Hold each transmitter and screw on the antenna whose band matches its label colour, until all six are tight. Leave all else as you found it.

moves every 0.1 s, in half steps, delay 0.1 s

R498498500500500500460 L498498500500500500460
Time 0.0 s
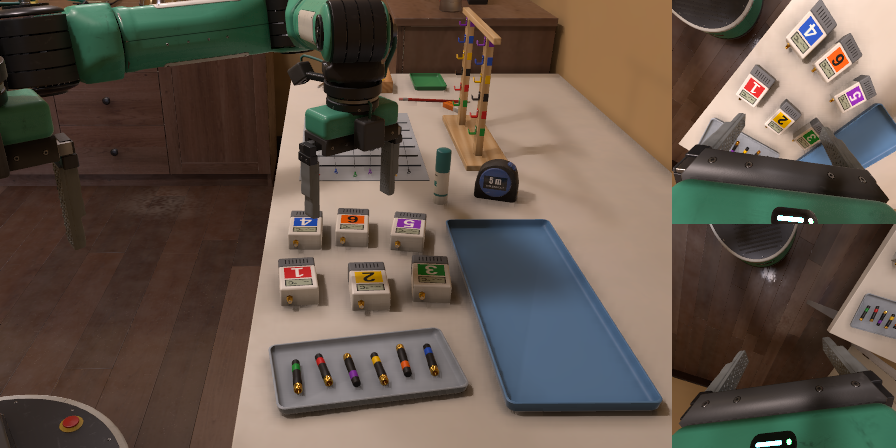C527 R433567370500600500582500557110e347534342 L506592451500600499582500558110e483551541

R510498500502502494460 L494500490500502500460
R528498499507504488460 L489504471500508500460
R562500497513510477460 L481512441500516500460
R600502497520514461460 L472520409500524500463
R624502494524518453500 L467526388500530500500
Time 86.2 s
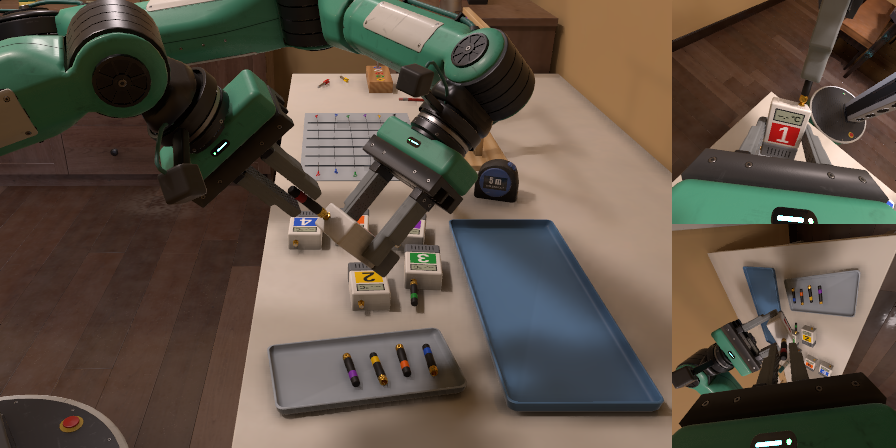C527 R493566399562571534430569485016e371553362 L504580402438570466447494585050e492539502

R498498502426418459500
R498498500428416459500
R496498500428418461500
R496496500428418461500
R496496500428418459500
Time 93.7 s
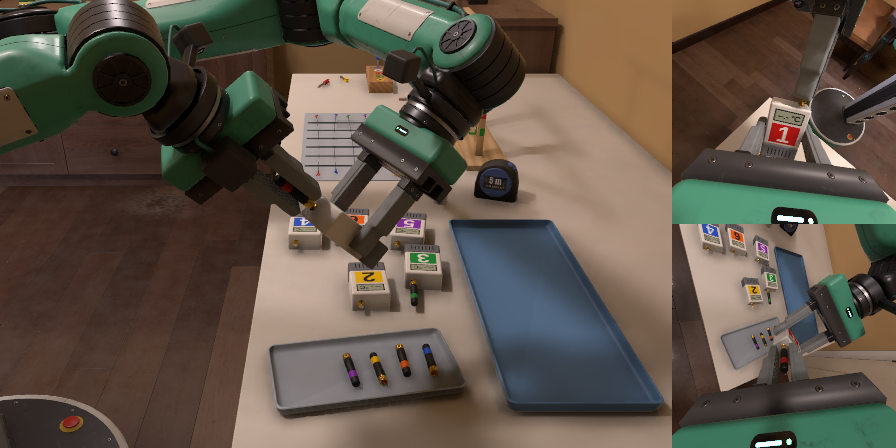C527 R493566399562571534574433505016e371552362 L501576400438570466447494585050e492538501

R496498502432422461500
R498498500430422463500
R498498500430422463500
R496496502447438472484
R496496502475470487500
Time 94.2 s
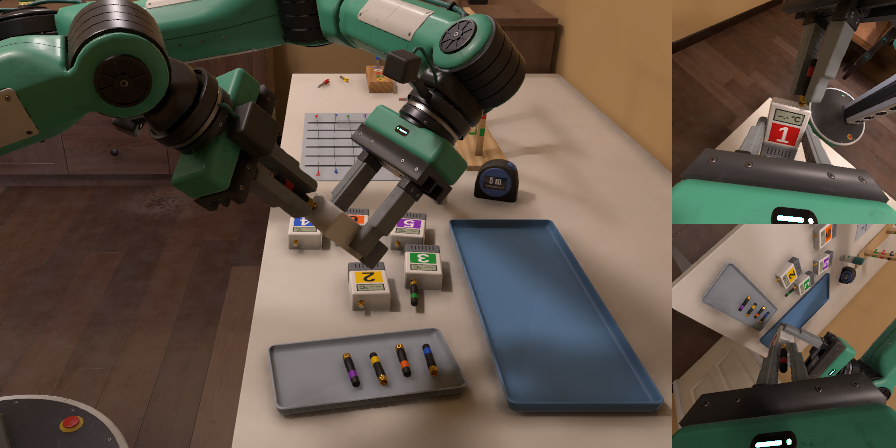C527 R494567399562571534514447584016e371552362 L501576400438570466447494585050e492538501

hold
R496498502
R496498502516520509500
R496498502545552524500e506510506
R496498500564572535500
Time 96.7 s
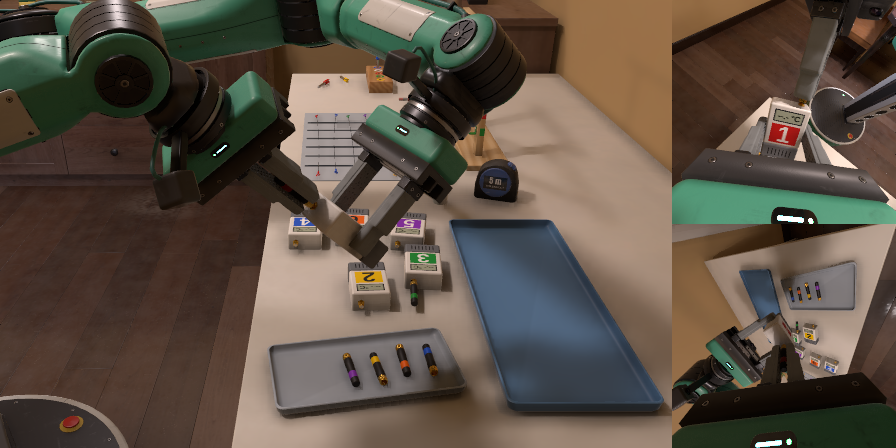C527 R494566399562571534422561514009e371553363 L501576400437570466448494585050e492538501

R496498500570580539500
R498498500564574535500
R498498502553562528500 L498496502500498500500
R496498502539544520500 L496496500
R496496502523528513500e508510508
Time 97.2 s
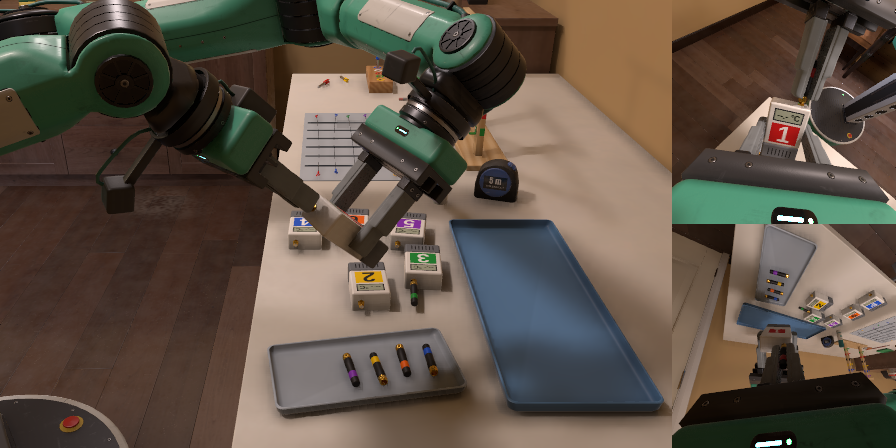C527 R494567399562571534445508583009e371552363 L501576400438571467448494585050e492538501

R498498502512516507500
R498498502
hold
hold
R496498502500502498517
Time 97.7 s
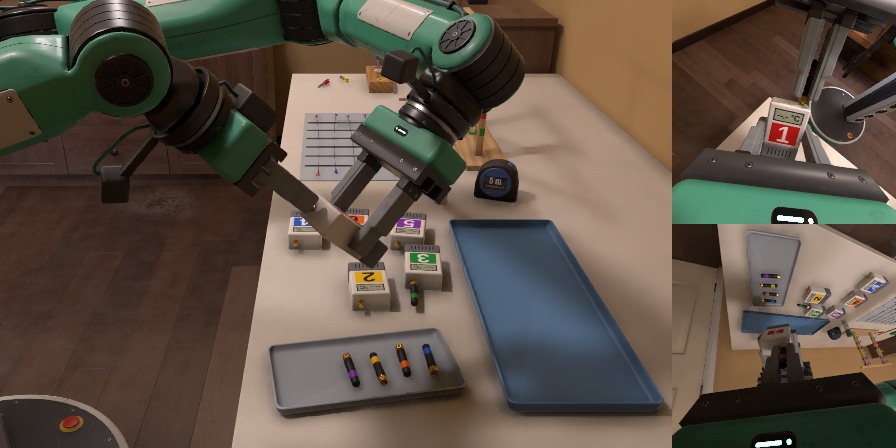C527 R494567399561571534452499588009e371553363 L501576400438571467448494585050e492537501

hold
hold
hold
R498496500498496498500 L500500502
R496496500486484491500 L510510508
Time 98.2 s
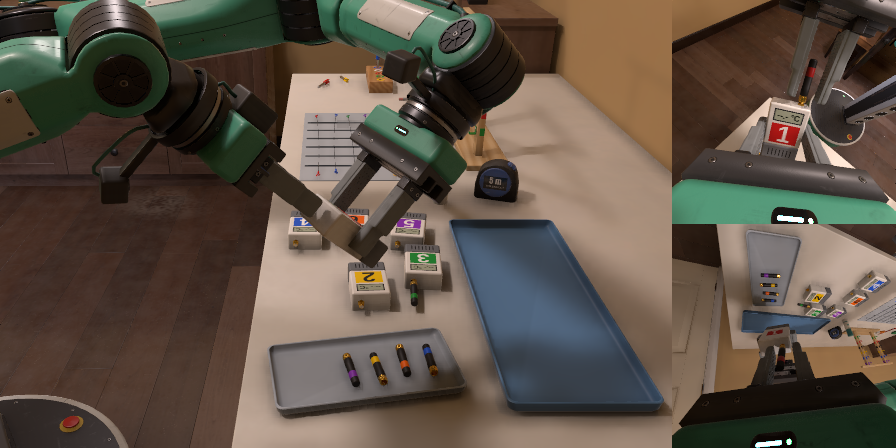C527 R494567399562571534453499588026e371554363 L501576400438571466447494584050e492537501

R496498500473470485500 L521524515500502500500
R496498500453448476500 L537546528500508498500
R496496500439430467500 L546562540500522496500
R496496500434424463500 L524548545502552492500
R494496498432424461500 L492524544505580488500e498496424
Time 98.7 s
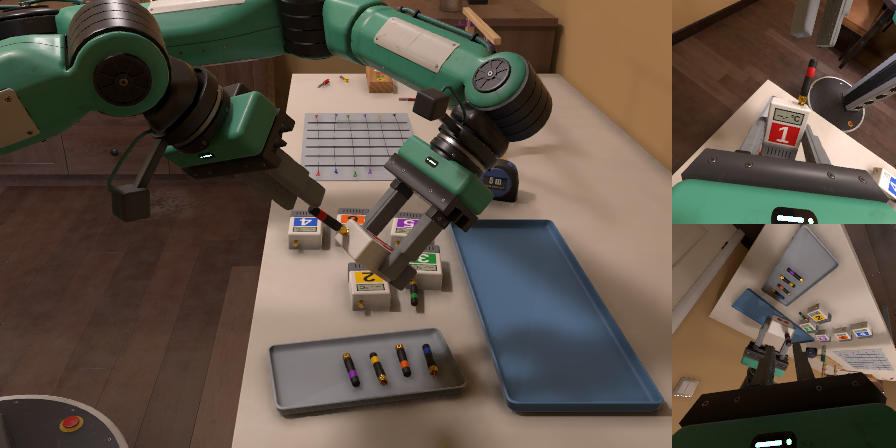C527 R493566399562571534424542550026e371553363 L510588407435572475459495591050e493542499

R492494494432424461500 L478508539503594486500e494486422
R491494486432424461500 L480504539499596486500e493488440
R491496478430424463500 L484506541497596486500e494488460
R491500472428424463500 L486508539497596488500e495490474
R490498465428426463500 L488506535493596488500e496484490
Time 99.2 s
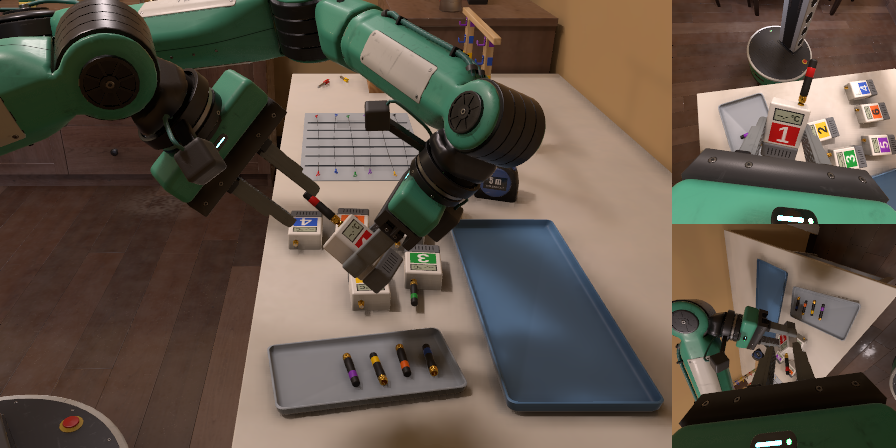C527 R492566395562571533444570455026e370553361 L507592418448581529543496590050e492539485

R488498463430426463500 L491504532490596490500e494468502
R488496465428424465500 L491504530488596491500e495468514
R490496465428424465500 L491506528486596495500e499480528
R490498465428426465500 L493508526486594497500
R490500463427426467500 L493508522486594499500
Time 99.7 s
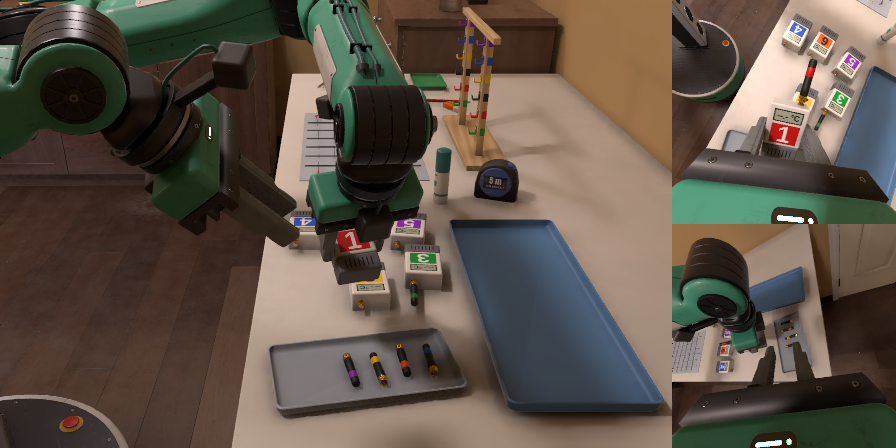C527 R490566384564571530518524405026e366553357 L505595426494588547598496520050e491533490

R490498463425426467500 L489508520486594503500
R490496465425424467500 L487508519488594505500e499508564
R490498465425424469500 L485508517490592508500e497510568
R488498463425426471500 L483506517489592512500e496530576
R490498463425426471500 L481508517491594514500e492534576
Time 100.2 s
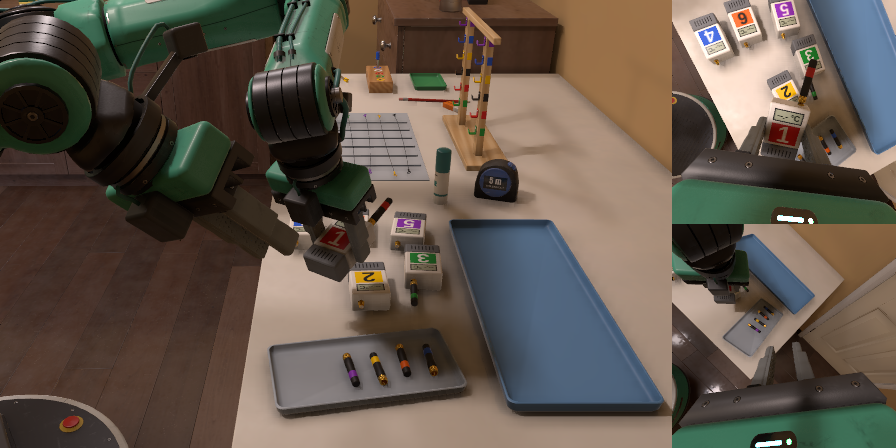C527 R488566374566571526572452450026e363553353 L502598431525593525576497436050e491535508

R491498468427428473500 L481508517493594514500e488530576
R491498472443442477500 L479508517495594514500e485528571
R491496480461460484500 L475508519497594514500
R494498490478480493500 L475508521501594514500
L475506523503594514500
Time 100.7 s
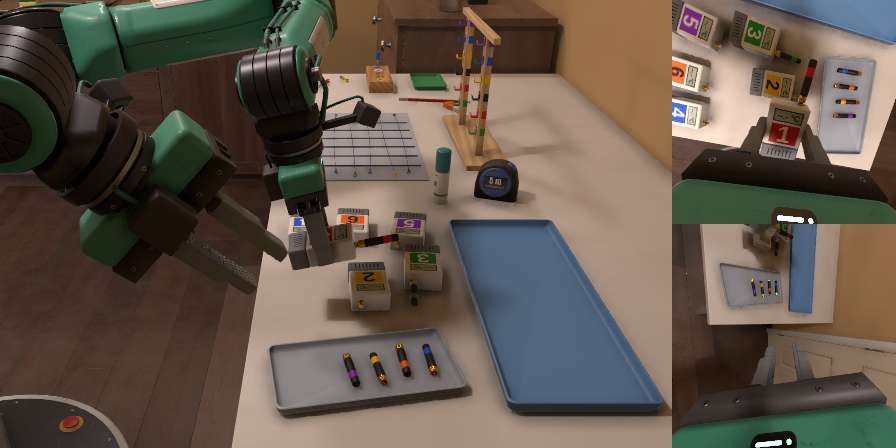C527 R486566367567570524567429522026e360554351 L497601436523597497496498400050e487544529

L475508523505594514500
R496498502 L475508523509596512500
L475506525512596511500
L475512527512592509500e493502514
L479534525510584506500
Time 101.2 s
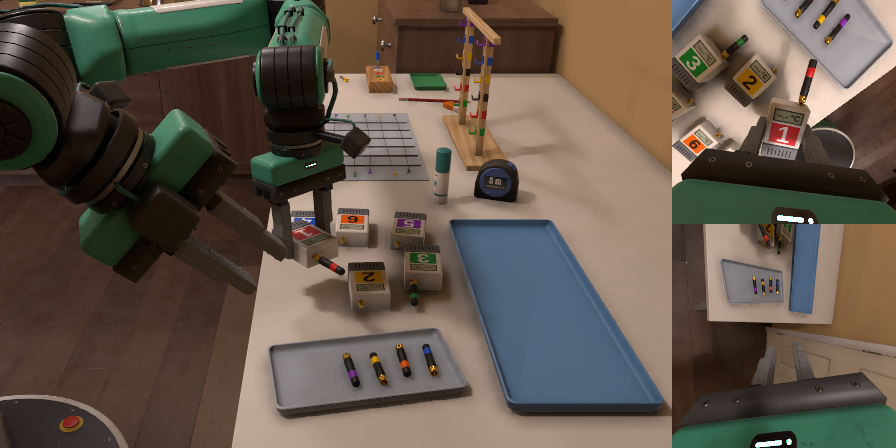C527 R487566366567571524567429524026e360553351 L490604443505600492419500442050e484550540

L483554521510570504500
L489562514506542500500
L496554504
L496538502
L496520502500500500516
